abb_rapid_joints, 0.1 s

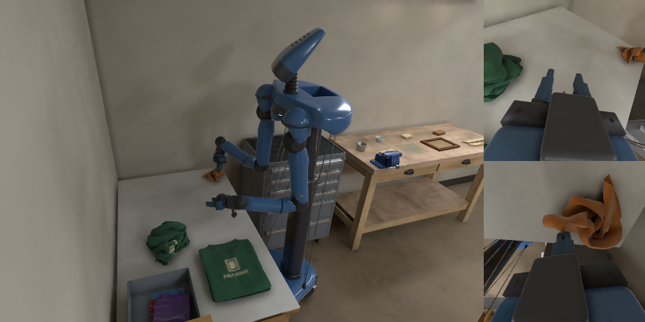R joints 41 -5 118 1 -111 -63, 323 -426 96, 4 -2 -100, 37 -93 3, 2. L joints -8 -17 116 51 -54 -57, 454 23 158, 57 -71 -41, -78 -62 0, 40. Torso joints 748. Base. Camera 669 1450 1206, -23 -85 -48, -97 25 3
T_ROB_R: MoveAbsJ [41.2,-5.0,118.2,0.6,-110.8,-62.5], vmax, fine, tool0;
T_ROB_R: g_MoveTo 2.1;
T_ROB_L: MoveAbsJ [-7.6,-17.0,116.3,51.3,-54.3,-57.3], vmax, fine, tool0;
T_ROB_L: g_MoveTo 40.2;
Set_torso [748.1];
Set_base [0.0,0.0,0.0];

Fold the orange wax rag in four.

T_ROB_R: MoveAbsJ [38.5,-4.6,124.5,2.0,-111.5,-65.6], vmax, fine, tool0;
T_ROB_R: g_MoveTo 3.1;
T_ROB_L: MoveAbsJ [-7.6,-17.0,116.2,51.3,-54.3,-57.4], vmax, fine, tool0;
Set_base [0.0,-0.2,0.0];
